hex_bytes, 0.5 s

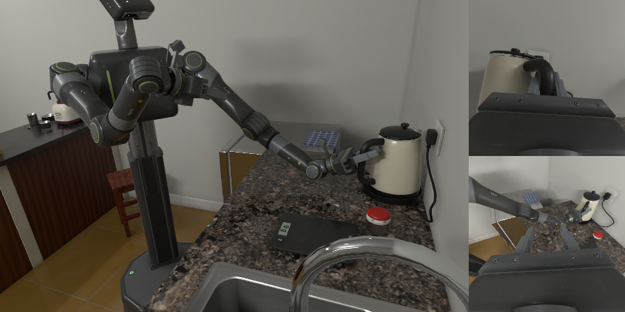R -68 191 852, 66 41 62, 72 -10 -69, 55. L 413 407 900, 75 -49 -45, -51 0 -86, 23. Camera 580, -3 40 92, 100 6 0

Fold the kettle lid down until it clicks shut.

8027FC8018008008007FE7F27FF7E18207B37A7A7A
